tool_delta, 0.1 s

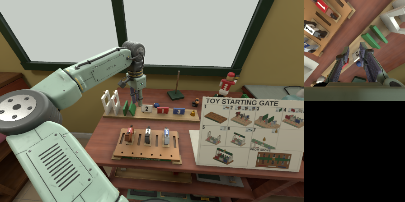R -71 389 487, 0 100 0, -63 0 78, 28. Base. Camera 529, 0 62 78, 100 0 0

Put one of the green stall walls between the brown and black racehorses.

R501525506500500466500 B500500500
